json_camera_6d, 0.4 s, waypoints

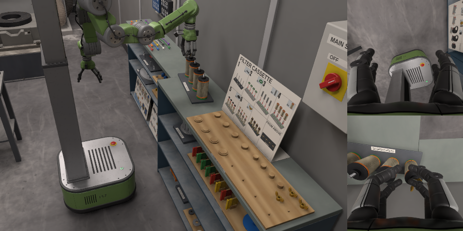R 82 -348 1731, -3 82 57, -36 -54 76, 14, tips 18 -15 147, 18 15 147, -18 15 147, -18 -15 147. L -579 -249 2119, -3 82 57, 100 3 1, 126, tips 18 74 147, 18 -74 147, -18 -74 147, -18 74 147. Base. Camera 1622, 3 -82 -57
{"right": {"position": [0.082, -0.348, 1.731], "rotation": [-0.934, 0.179, -0.308, -0.356, -0.543, 0.761], "gripper": 0.014, "thumb": [0.018, -0.015, 0.147], "index": [0.018, 0.015, 0.147], "middle": [-0.018, 0.015, 0.147], "ring": [-0.018, -0.015, 0.147]}, "left": {"position": [-0.579, -0.249, 2.119], "rotation": [0.005, -0.566, 0.825, 1.000, 0.025, 0.011], "gripper": 0.126, "thumb": [0.018, 0.074, 0.147], "index": [0.018, -0.074, 0.147], "middle": [-0.018, -0.074, 0.147], "ring": [-0.018, 0.074, 0.147]}, "base": [0.000, 0.000, 0.000]}

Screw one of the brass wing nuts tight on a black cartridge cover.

{"right": {"position": [0.063, -0.366, 1.758], "rotation": [-0.935, 0.178, -0.308, -0.354, -0.543, 0.761], "gripper": 0.000, "thumb": [0.018, -0.007, 0.147], "index": [0.018, 0.006, 0.147], "middle": [-0.018, 0.007, 0.146], "ring": [-0.018, -0.009, 0.146]}, "left": {"position": [-0.579, -0.249, 2.119], "rotation": [0.005, -0.566, 0.824, 1.000, 0.025, 0.011], "gripper": 0.126, "thumb": [0.018, 0.074, 0.147], "index": [0.018, -0.074, 0.147], "middle": [-0.018, -0.074, 0.147], "ring": [-0.018, 0.074, 0.147]}, "base": [0.000, 0.000, 0.000]}
